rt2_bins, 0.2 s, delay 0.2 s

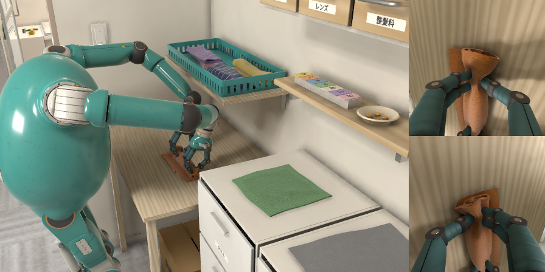R 443 -55 26, -29 3 -96, -96 1 29, 12, tips 0 -13 143, 12 16 146, -12 16 146. L 439 97 25, -30 -4 -95, 96 1 -30, 14, tips 0 15 143, 12 -16 146, -12 -16 145. Base. Camera -68 -1414 868, 34 83 -43, 92 -39 -3

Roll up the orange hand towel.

0 128 128 130 128 110 126 255 128 128 128 128 128 128 128 128 128 128 128 129 129 110 128 255 128 128 128 128 128 128 128 128 128 128 128 128
